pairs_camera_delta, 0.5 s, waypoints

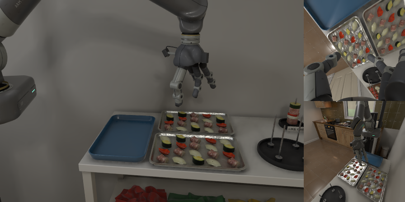R 121 -18 865, 0 94 35, 64 -27 72, 80, tips 0 -53 175, 30 125 157, 0 50 178, -30 124 157. Base. Camera 491, -1 -94 -35

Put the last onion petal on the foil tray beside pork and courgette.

done
